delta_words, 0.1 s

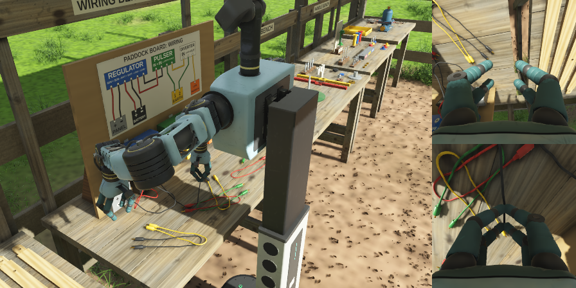R -79 904 1312, 0 100 0, -99 0 16, 0, tips 18 -4 132, 19 6 132, -19 5 132, -19 -5 132. L -327 756 916, -5 100 4, -69 0 -72, 35, tips 19 26 131, 19 -26 131, -19 -26 131, -19 26 131. Base. Camera 992, -1 49 87, 100 2 0

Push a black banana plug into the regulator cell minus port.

R left 14 up 21 away 18 tipaway 0t500521488i500469480m500470480r500531479 L right 0 open 1t500500500i500500500m500500500r500500500
